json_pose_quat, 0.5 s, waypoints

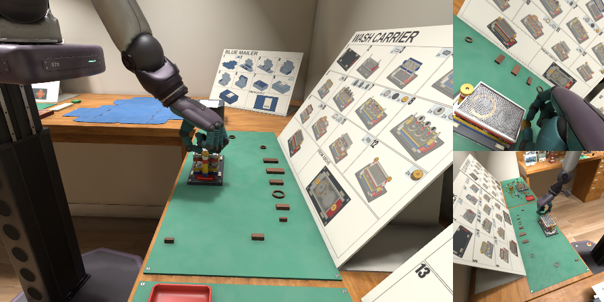R 525 -51 951, 0 0 -100, 99 17 0, 3, tips 16 34 107, 20 60 108, 6 44 72, -10 40 64, -22 40 58. Base. Camera 690 -547 1186, -21 89 -39, 97 24 3
{"arm": {"position": [0.525, -0.051, 0.951], "rotation": [0.002, 0.645, 0.764, 0.000], "gripper": 0.003, "thumb": [0.016, 0.034, 0.107], "index": [0.020, 0.060, 0.108], "middle": [0.006, 0.044, 0.072], "ring": [-0.010, 0.040, 0.064], "little": [-0.022, 0.040, 0.058]}, "base": [0.000, 0.000, 0.000]}

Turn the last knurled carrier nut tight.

{"arm": {"position": [0.525, -0.051, 0.949], "rotation": [0.002, 0.644, 0.765, 0.000], "gripper": 0.009, "thumb": [0.016, 0.031, 0.106], "index": [0.021, 0.064, 0.108], "little": [-0.021, 0.040, 0.058]}, "base": [-0.001, 0.000, 0.000]}
